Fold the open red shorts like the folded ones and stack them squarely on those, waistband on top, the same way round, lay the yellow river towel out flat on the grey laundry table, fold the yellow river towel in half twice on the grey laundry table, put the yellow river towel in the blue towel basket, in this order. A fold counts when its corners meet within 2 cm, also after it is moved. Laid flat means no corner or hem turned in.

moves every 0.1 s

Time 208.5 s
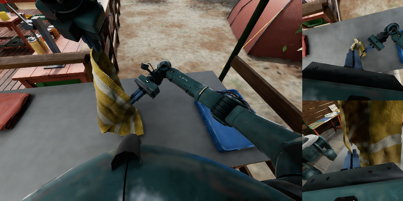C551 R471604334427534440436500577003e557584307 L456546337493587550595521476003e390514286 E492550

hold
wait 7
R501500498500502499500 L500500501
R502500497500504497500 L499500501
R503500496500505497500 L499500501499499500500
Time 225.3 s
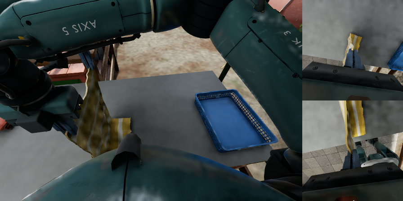C551 R446574285499600500599501513003e518514309 L437575351500600501599500513003e392528292 E492550

R494509501500501499500 L494508501
R494508501 L494508501
R496505501 L496505501
hold
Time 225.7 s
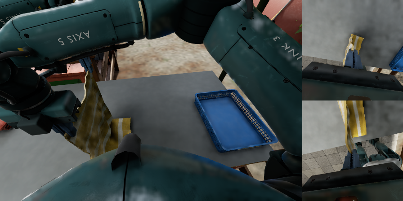C551 R444578286500600499599500513003e515516309 L435578352500600500599500513003e391529291 E492550

hold
hold
hold
hold
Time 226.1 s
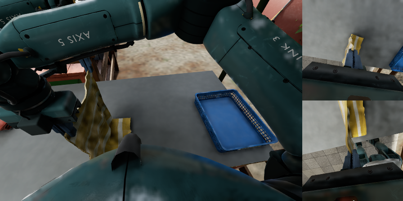C551 R444578286500600499599500513003e515516309 L435578352500600500599500513003e391529291 E492550

hold
hold
B500502500
B500506500
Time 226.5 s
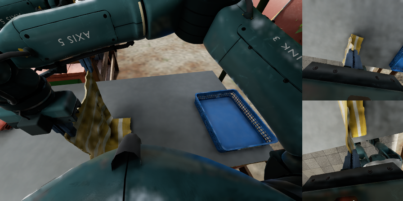C551 R444578286500600499599500513003e515516309 L435578352500600501599500513003e390529291 E492550

B500512500
B500519500
B500526500
B500530500
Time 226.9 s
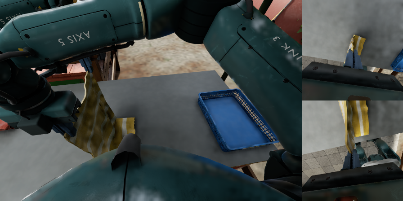C551 R444578286500600499599501513003e515516309 L435578352500600501599500513003e390529291 E492550

B499533500
B499535499
B500535499
R500500500 B500534500
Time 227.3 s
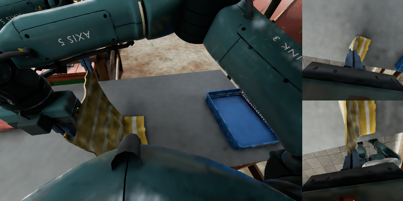C551 R444578286500600500599500513003e515516309 L435578352500600501599500513003e391529292 E492550

L500500501499499500500 B500532500
B499528500
L501500500500500500500 B500523500
B500518500
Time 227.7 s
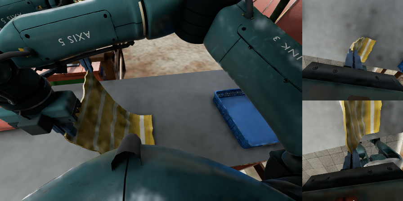C551 R444578286500600500599500513003e516516309 L435578352500600500599500513003e391529292 E492550

L501500500 B500511500
B500505500
hold
hold
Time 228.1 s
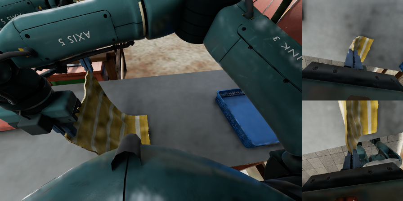C551 R444578286500600500599500513003e515516309 L435578352500600500599500513003e391529292 E492550

hold
hold
hold
hold
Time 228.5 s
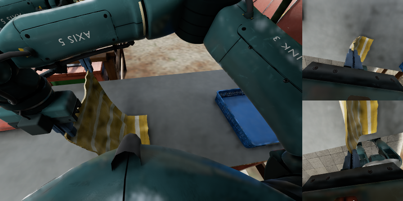C551 R444578286500600500599500513003e515516309 L435578352500600500599500513003e391529292 E492550

hold
hold
hold
hold
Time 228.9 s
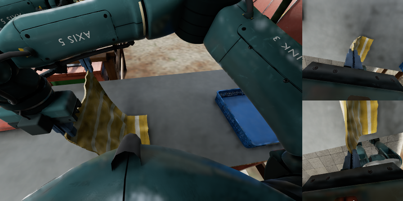C551 R444578286500600499599500513003e515516309 L435578352500600500599500513003e391529291 E492550

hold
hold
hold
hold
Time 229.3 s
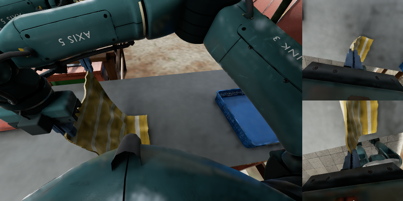C551 R444578286500600500599500513003e515516309 L435578352500600500599500513003e391529291 E492550

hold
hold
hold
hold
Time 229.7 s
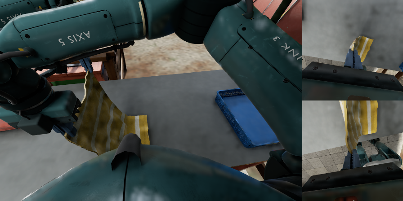C551 R444578286500600500599500513003e515516309 L435578352500600500599500513003e391529291 E492550

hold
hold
R501500500 L501500500
R502500500 L502500500 B500501500
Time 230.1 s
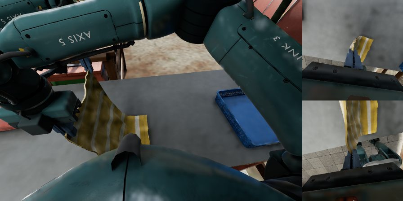C551 R444578286500600499599500513003e515516309 L435578352500600500599500513003e391529292 E492550

R503500501 L503500500 B500503500
R504500501 L504500501 B500504500
R504500501 L505500501 B500505500
R506500501 L506500501 B500506500
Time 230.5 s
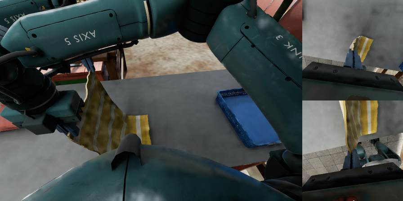C551 R446578286500600499599500513003e517516309 L437578352500600500599500513003e392529292 E492550

R508500501 L507500501 B500507500
R508500501 L508500502 B500508501
R509500502 L510500502 B500509501
R510500502 L511500502 B500510501
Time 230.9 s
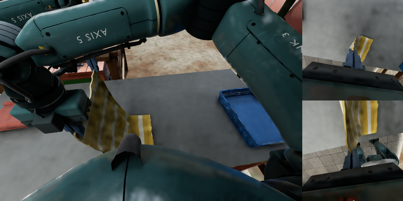C551 R449578287500600500599500513003e520515311 L441578353500600500599500513003e395529294 E492550

R511500502 L511500502 B500511500
R512500502 L512500502 B500512500
R513500502 L513500502 B499513500
R514500502 L514500502 B499514501
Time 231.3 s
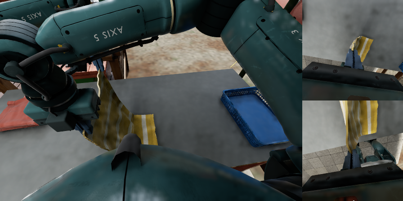C551 R455578287500600500599500513003e525515313 L446578353500600500599500513003e398529296 E492550

R514499502 L515499502 B500514501
R515499503 L515499502 B500515501
R516500503 L516500503 B500515500
R516500502 L516500502 B500516500
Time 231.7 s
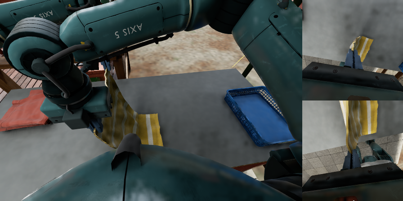C551 R461578288500600499599500513003e532514314 L453578354500600500599500513003e403529298 E492550

R516500502 L517500502 B500516501
R517500503 L517500503 B500517501
R517500503500501499500 L517501503500501500500 B500517501
R517500503 L518500503 B499517501
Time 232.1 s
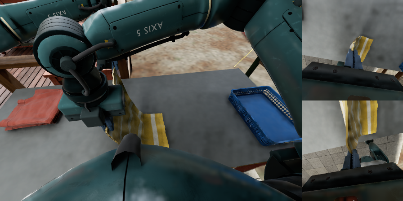C551 R468578289500600500599500512003e538514316 L459578355500600500599500512003e408529301 E492550

R518500503 L518500503 B499517501
R518500502 L518500502 B500518500
R518500503 L518500502 B500518500
R517500504 L518500503 B500518501
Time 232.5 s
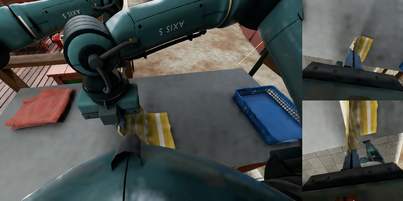C551 R476578290500600500599500512003e546514316 L468578356500600500599500512003e416529303 E492550

R518500503 L518500503 B500517501
R518500502 L518500503 B500517501
R517500502 L517500503 B499517501
R516500503 L517500502 B499517501
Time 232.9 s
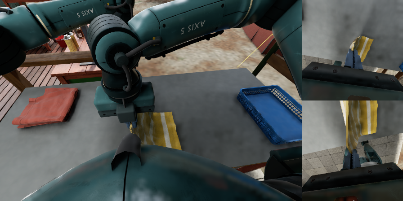C551 R483578291500600499599500512003e553514316 L475578357499600500599500512003e421529305 E492550

R516500502 L516500502 B500516500
R516500502 L517500502 B500515500
R516500503 L516500503 B500515501
R515500503 L515500503 B500515501
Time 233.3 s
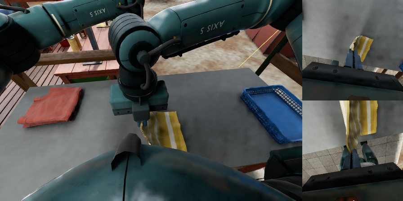C551 R489578292500600499599500512003e560514316 L482578358499600500599500512003e428529306 E492550

R514500502500501500500 L513500502 B500514500
R513500502 L513500502 B500513500
R513500502 L513500502 B500512501
R512500502 L513500502 B500511501
